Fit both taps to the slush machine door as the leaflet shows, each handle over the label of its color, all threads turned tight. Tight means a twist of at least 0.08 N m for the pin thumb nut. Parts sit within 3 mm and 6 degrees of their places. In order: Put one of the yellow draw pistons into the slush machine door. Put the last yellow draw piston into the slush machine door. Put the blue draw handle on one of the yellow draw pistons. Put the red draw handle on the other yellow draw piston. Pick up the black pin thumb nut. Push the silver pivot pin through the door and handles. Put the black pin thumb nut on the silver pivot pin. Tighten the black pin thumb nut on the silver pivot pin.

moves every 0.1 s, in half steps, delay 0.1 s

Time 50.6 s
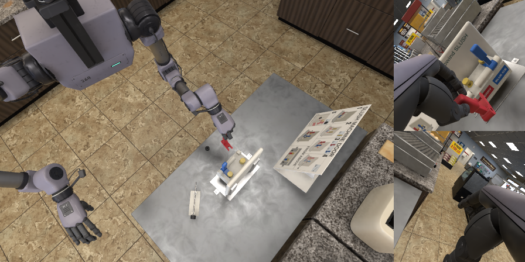C565 R391711260517594471549466420096t515488623i526605624m505606625r484606622l460602603e320611290 L516738352522597495452516586011t515468624i521441625m505443625r488457556l472460551e449722437

L510516480502492500500
L510510490
hold
L500500500
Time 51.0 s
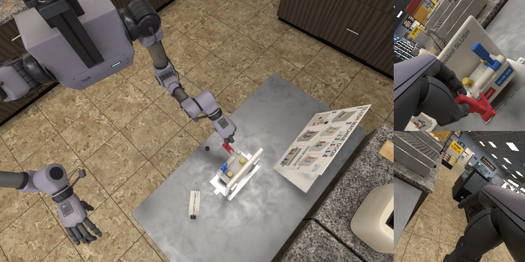C565 R391711260517594471549466420096t515488623i526605624m505606625r484606622l460602603e320611290 L517740349522597497447515583011t515468624i521441625m505443625r488457556l472460551e446723430

hold
L502500498
L506500492504510500500
L510500484508518500500
L510498484506514498500
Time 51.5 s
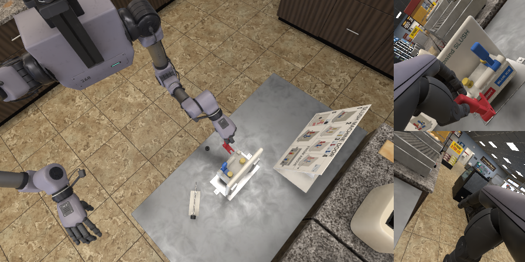C565 R391711260517594471549466420096t515488623i526605624m505606625r484606622l460602603e320611290 L518741349522597497449514585011t515468624i521441625m505443625r488457556l472460551e447723430

L506500492
L504502498
L508500500500498500500
L506498496500492500500
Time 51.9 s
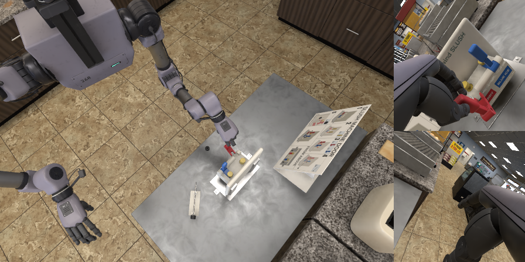C565 R391711260517594471549466420096t515488623i526605624m505606625r484606622l460602603e320611290 L519741346523597499455512588011t515468624i521441625m505443625r488457556l472460551e450722428

L502500492500486500500
L500500484500478500500
L500500480500474500500
L500500484500482500500
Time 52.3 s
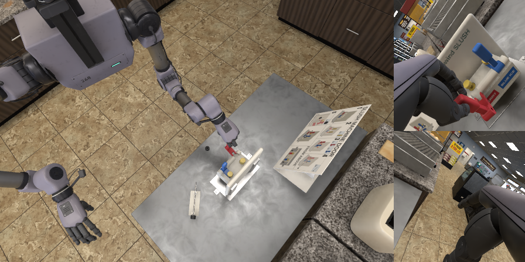C565 R391711260517594471549466420096t515488623i526605624m505606625r484606622l460602603e320611290 L520741345523597501446512583011t515468624i521441625m505443625r488457556l472460551e448723423

hold
hold
hold
L506498492502500500500
